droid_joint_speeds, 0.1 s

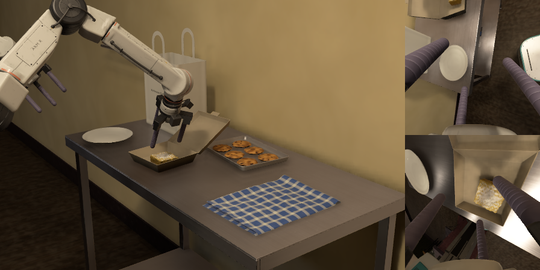R joints 133 -2 -36 93 -141 81 -125, 634 -368 100, 17 45 -87, 65 -72 -24, 104. L joints 155 42 30 130 -26 -24 126, 508 55 193, 25 -62 -74, -95 -3 -30, 116. Torso joints 746. Camera -696 -1555 688, 76 58 -31, 60 -80 -2

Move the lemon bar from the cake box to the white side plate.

[-0.11, 0.00, 0.07, 0.01, 0.12, -0.12, -0.01, 0.13, -0.01, 0.00, 0.01, -0.01, 0.00, 0.00, 0.00, 0.00, -0.001]
